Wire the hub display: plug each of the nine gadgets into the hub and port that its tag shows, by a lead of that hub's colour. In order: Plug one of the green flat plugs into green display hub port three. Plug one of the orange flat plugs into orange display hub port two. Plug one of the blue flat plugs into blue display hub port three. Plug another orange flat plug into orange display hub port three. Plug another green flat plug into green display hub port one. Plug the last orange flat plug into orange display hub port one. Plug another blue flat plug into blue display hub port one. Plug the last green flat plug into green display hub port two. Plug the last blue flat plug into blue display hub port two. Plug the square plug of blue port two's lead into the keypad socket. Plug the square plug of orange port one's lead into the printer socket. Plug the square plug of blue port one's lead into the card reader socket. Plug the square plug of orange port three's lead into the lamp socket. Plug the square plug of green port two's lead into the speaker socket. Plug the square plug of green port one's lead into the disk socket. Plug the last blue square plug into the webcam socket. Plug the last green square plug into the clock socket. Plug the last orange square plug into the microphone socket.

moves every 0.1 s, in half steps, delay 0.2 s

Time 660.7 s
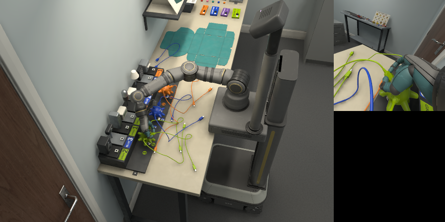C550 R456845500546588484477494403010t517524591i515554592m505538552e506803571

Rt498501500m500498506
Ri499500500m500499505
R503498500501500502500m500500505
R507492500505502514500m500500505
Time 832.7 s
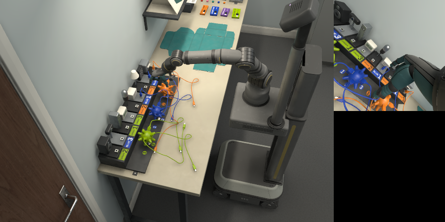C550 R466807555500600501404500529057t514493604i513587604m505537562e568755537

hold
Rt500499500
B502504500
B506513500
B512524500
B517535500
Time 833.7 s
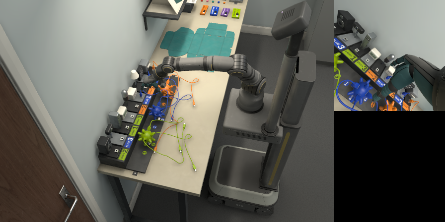C550 R453807541500600500404500529061t513489603i513589604m505537562e558755526

B529559501
B527556501
B524550500
B520542500
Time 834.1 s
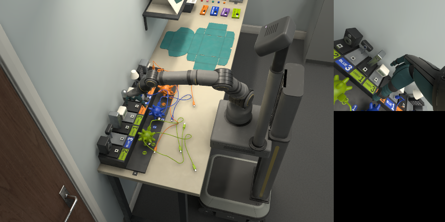C550 R434807520501600501404500529061t513489603i513589604m505537562e540755505

B516533500
B511522500
B505511500
hold
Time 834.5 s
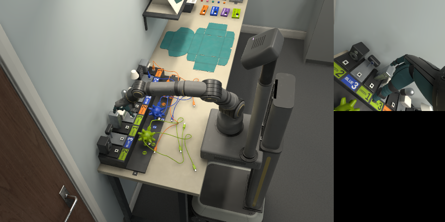C550 R422807506501600501404500529061t513489603i513589604m505537562e526755490

hold
hold
hold
hold
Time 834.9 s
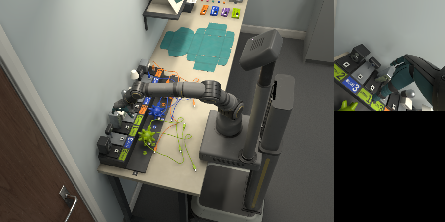C550 R421807505500600501404500529061t513489603i513589604m505537562e524755488

hold
hold
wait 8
R522500524501500494500t500504501i500490501
R548500549502502486500t500510501i500485501
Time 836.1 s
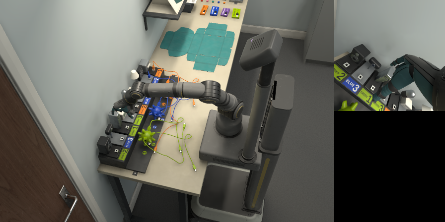C550 R421807505500600501404500529061t513489603i513589604m505537562e524755488

R583498583502502476500t500511501i500484501
R608500607501502464500t500513500i500486500
R624500623497502455500t500511500i500487500
R631502630492500449500t500512500i500488500
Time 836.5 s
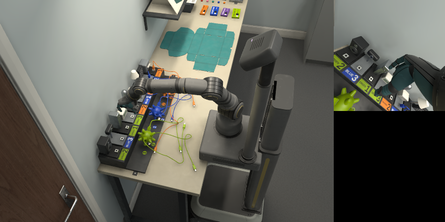C550 R429807512508600502405507530043t513500605i513572605m505537562e527752490

R635502634483500446500t500511500i500495500
R636502636473498446500t500510500i500496500e489496550
R637500638464496450500t500502500i499500500e472504550
R637500638454494457500t500508498i501487497m500500499e457512553
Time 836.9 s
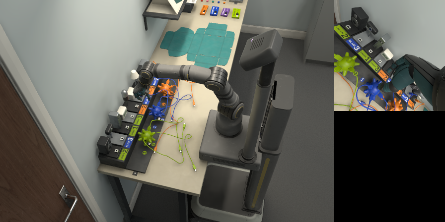C550 R450807532534594497410533529023t513513605i513561605m505537562e531748500

R636500636444494467500t500501500i500499500m500499500e449518566
R636502636436496480500t500504500i501497500e444526583
R636504633432496495500t501520495i502484495m500500498e447534600
R635510632431498508500t500501500i500502500m500501500e454542617
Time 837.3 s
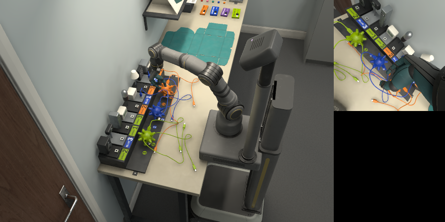C550 R472807553554581476420558515015t513519604i513555604m505536562e526749508

R633530628435502523500t499497501i499507502e466550634
R625558621436506534500e488558650
R609600602442510547500m500500501e506564651
R589636581450512554500i500501500e527570649
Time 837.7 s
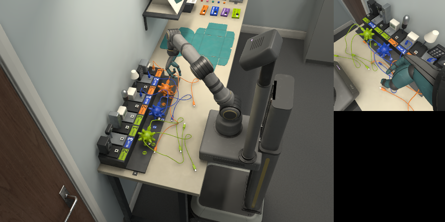C550 R493809572551569449417556493011t513523604i513556605m505537562e519755525

R571664560459516559500e534580639
R557676545469520560500e547588629
R545670531477520554500e548590611
R536654519486520545500e543588590
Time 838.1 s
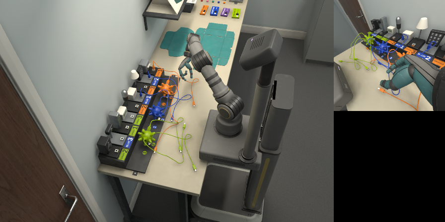C550 R506830584529563428405527486014t512521605i513558605m505537563e520765548

R526624501492514533500
R517592485497510520500
R509560481500504510500
R504534482
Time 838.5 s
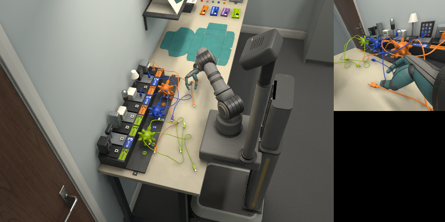C550 R511853586506561421400503494015t512520605i513558605m505537563e527779563

hold
R499506496
R499502498
hold
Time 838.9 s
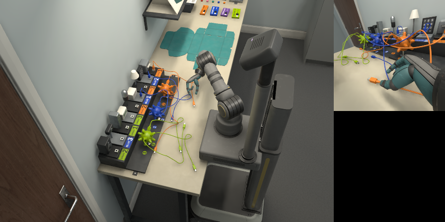C550 R511859584504561421400500495015t512520605i513558605m505537563e528782565

hold
R502514476503502500500
R503526453506502501500
R504536440
R503538443
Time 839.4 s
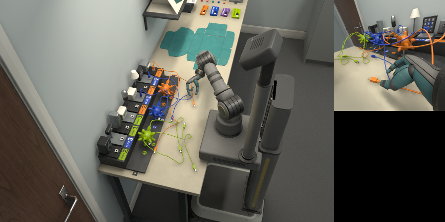C550 R511861582503561421400500496015t512520605i513558605m505537563e528782565

R501532457
R502524472
R501516484
R500508493t501504500i500497500
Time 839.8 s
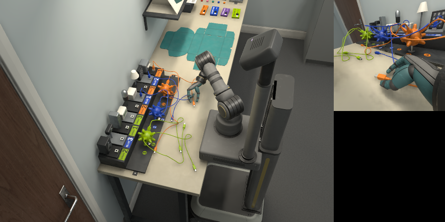C550 R512866574503563422400500496015t512520605i513558605m505537563e526780564

Rt500506500i500495500
Ri500495500
Rt499505500i500494500
Rt499505500i500494500
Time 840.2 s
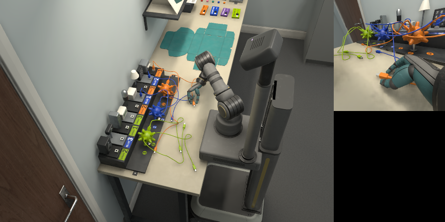C550 R512867573503563422400500496010t514524605i513555606m505537563e526780564

Rt499505500i500493500
Rt499506499i501492499
Ri501492498
Rt500515495i502484494m500500498
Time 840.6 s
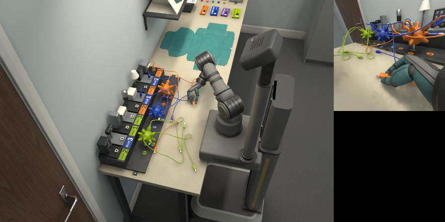C550 R512867573503563422400499496003t514528605i513551607m505537563e526780564

Rt501522491i504477490m500500497
Rt501524490i504476489
R500498500m500500497
R500492500
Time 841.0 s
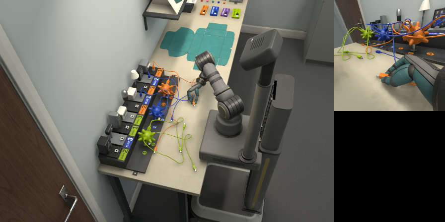C550 R512867573503563422400499496001t514530605i513549606m505537561e526780564

R500480500m500500497
R500466500t501517494i502482493
R500446500t501511496i501487495m500500497
R500432500e502456472
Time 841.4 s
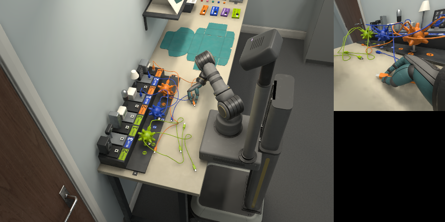C550 R512866573503563422400500496001t513530605i514549606m505537557e526780563

R500432500m500500498
R498442501t501514495i502486495m500500498
R499462498t502516494i503485494m500500498
Rt501513496i502488496
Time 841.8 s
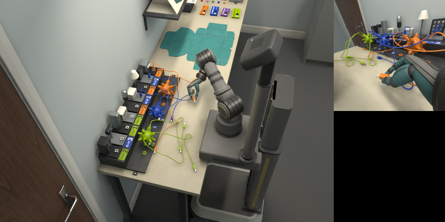C550 R512856573503563423400500496002t512529605i513549606m505537555e526773559

Rm500501499
R498498501
hold
hold
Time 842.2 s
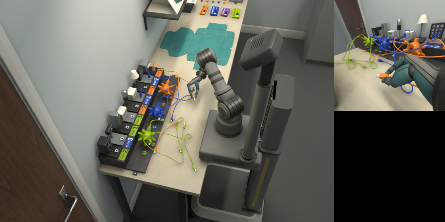C550 R512853572503563422400500496002t512529605i513549606m505538553e527771557

R496470501504506495500
R488436501510512490500
R475394503521528478500
R464370504529544469500t502513496i503486495
R458366506536556464500t502515495i503484494
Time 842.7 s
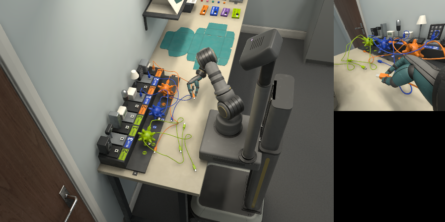C550 R511849573502564423400502498002t512529605i513549606m505538553e527768555

R456376505536562464500t502518494i503482493
R458394506533562471500t502519493i502479491
R454412509530560476500t503521492i502477490
R449430512526556481500t505523491i501476488
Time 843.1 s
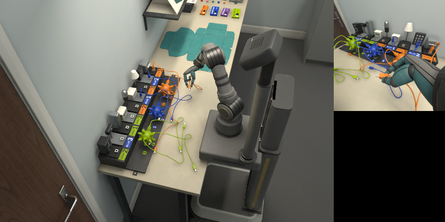C550 R505830574498577436405518525002t513530605i516549606m505538553e536750534

R443444514524554482500i502476488
R439456517524552485500t507523490i504476489
R436466517522552486500t506521492i504480492
R436476517520550490500t504515495i502487495
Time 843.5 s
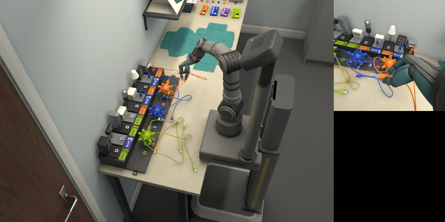C550 R498819576490586450421524556002t511529605i513548606m505538553e550744519

R437484516519548491500t502512496i502488496
R441490514516546495500
R443494510515544497500t500512496
R448498506513542498500
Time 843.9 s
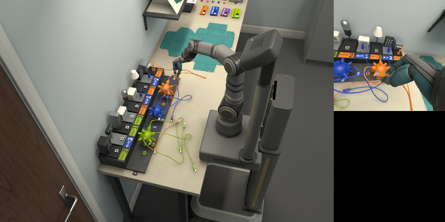C550 R488814579485592464441521578002t514529605i513549606m505538553e555743515

R451500504513540498500
R454502504512540499500
R454504504512540499500
R453506507511540502500
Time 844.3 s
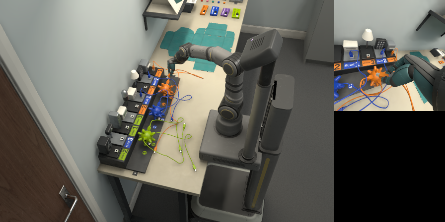C550 R480814581480595475461516590002t514529605i513549606m505538553e553743515

R451510508511540502500
R449514508511540505500
R445520510511542505500
R443530510511544505500
